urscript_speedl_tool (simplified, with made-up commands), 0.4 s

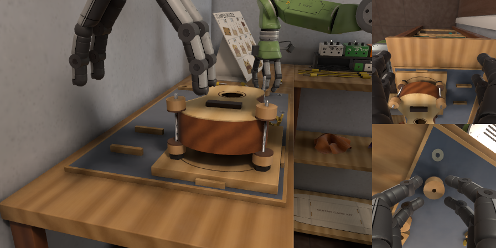R 261 253 1051, 0 100 0, 22 0 -98, 32, tips 19 -24 147, 18 24 146, -18 24 147, -18 -24 146. L -48 73 362, 0 100 -1, -95 0 30, 126, tips 18 71 147, 18 -71 147, -18 -71 147, -18 71 147. Base. Camera 293, 0 34 94, 100 0 0

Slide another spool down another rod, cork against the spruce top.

right: speedl(in_tool([-0.001, 0.002, 0.025, 0.00, 0.00, 0.00]), a=5)
right: rq_move(191)
right: set_thumb([0.000, 0.000, 0.000])
right: set_index([0.000, 0.000, 0.000])
right: set_middle([0.000, 0.000, 0.000])
right: set_ring([0.000, 0.000, 0.000])
left: speedl(in_tool([0.000, 0.000, 0.000, 0.00, 0.00, 0.00]), a=5)
left: rq_move(1)
left: set_thumb([0.000, 0.000, 0.000])
left: set_index([0.000, 0.000, 0.000])
left: set_middle([0.000, 0.000, 0.000])
left: set_ring([0.000, 0.000, 0.000])
set_base([0.000, 0.000, 0.000])
